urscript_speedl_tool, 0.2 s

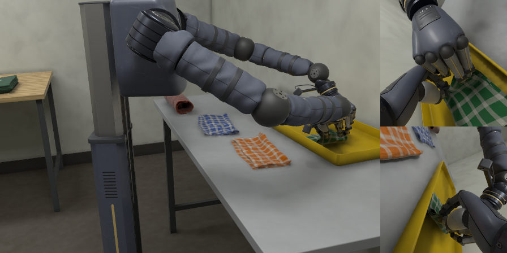R 442 479 1287, 37 84 39, -34 -26 90, 0, tips 15 40 124, 20 56 124, 6 53 128, -10 43 56, -22 42 51. L 508 480 1309, 27 96 12, -29 -4 96, 0, tips 14 -40 124, 24 -49 125, 6 -50 125, -10 -43 56, -22 -42 51. Base. Camera 530, -1 32 95, 100 4 0

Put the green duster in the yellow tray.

speedl(in_tool([0.014, -0.127, 0.016, 0.42, 0.00, -0.24]), a=5) # right
rq_move(255) # right
set_thumb([0.000, 0.000, 0.000]) # right
set_index([0.000, 0.000, 0.000]) # right
set_middle([0.000, 0.000, 0.000]) # right
set_ring([0.000, 0.000, 0.000]) # right
set_little([0.000, 0.000, 0.000]) # right
speedl(in_tool([0.010, -0.120, 0.046, 0.24, -0.01, -0.08]), a=5) # left
rq_move(255) # left
set_thumb([0.000, 0.000, 0.000]) # left
set_index([0.000, 0.000, 0.000]) # left
set_middle([0.000, 0.000, 0.000]) # left
set_ring([0.000, 0.000, 0.000]) # left
set_little([0.000, 0.000, 0.000]) # left
set_base([0.000, 0.000, 0.00])
